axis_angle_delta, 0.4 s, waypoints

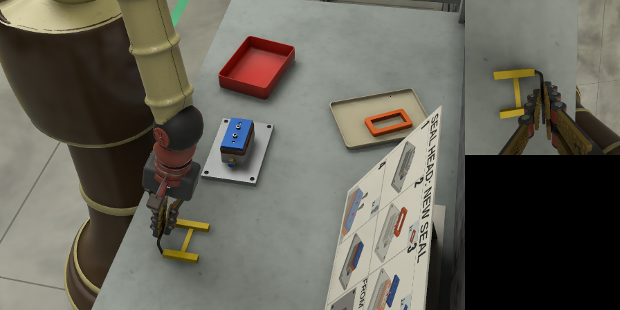R 384 -350 899, -23 -6 -97, -96 -17 24, 4. Camera 929 -1018 1945, -34 61 -72, 91 42 -8

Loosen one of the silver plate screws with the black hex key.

position: 0.1 0.1 0.2; rotation: 0.20 -0.98 0.01 12.3; gripper: 0.0
